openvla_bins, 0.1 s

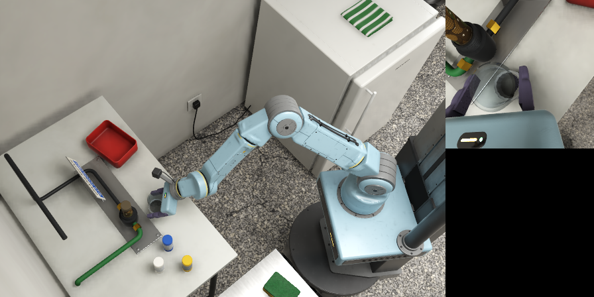R -221 150 1659, -82 22 53, 8 -87 49, 68. Base. Camera 1583, 5 -49 -87

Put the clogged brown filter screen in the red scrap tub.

129 124 125 128 128 128 240 128 128 128
